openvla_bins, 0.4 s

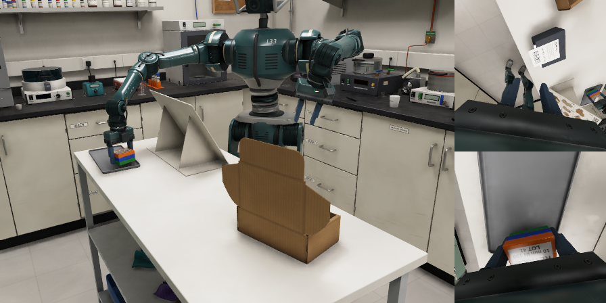R -425 27 1595, 3 94 33, 67 -26 70, 75. L 242 -101 1234, -20 82 54, -98 -20 -5, 40. Base. Camera 555, -3 -95 -32

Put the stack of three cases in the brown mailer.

127 112 123 128 128 128 159 128 128 128 128 128 128 94 128 128 128
